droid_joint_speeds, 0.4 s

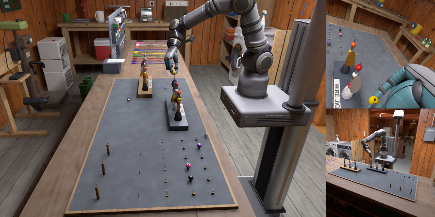R joints -19 18 -48 108 56 76 -91, 427 -26 186, -22 21 -95, 70 71 0, 4, tips 13 26 105, 13 50 105, 5 36 59. Torso joints 582. Base. Camera 535 999 535, -5 -88 -46, -100 5 0

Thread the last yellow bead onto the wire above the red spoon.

[0.05, 0.08, 0.04, 0.06, 0.07, -0.05, -0.12, 0.94, 0.001, -0.010, 0.001, -0.001, 0.011, 0.003, 0.000, 0.000, 0.000, 0.000, 0.000, 0.000, 0.000]
